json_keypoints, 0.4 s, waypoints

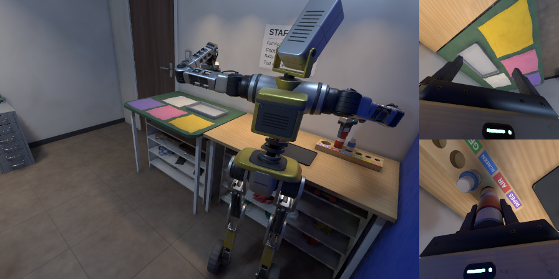R 524 -349 924, 0 0 -100, -74 67 0, 47. L 409 520 1143, 27 15 -95, -50 87 0, 110. Base. Camera -879 -68 1451, 81 35 -47, 42 -90 6
{"right": {"points": [524.6, -349.3, 1044.1, 549.4, -372.0, 924.1, 499.6, -326.7, 924.1]}, "left": {"points": [376.6, 501.2, 1257.2, 376.6, 576.0, 1143.1, 440.9, 463.1, 1143.1]}, "base": [0.0, 0.0, 0.000]}

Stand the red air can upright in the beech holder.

{"right": {"points": [526.3, -349.3, 1035.5, 549.6, -370.8, 915.5, 502.7, -327.9, 915.5]}, "left": {"points": [376.9, 500.4, 1257.2, 376.9, 575.5, 1143.3, 441.1, 462.5, 1143.0]}, "base": [-0.5, 0.0, 0.000]}
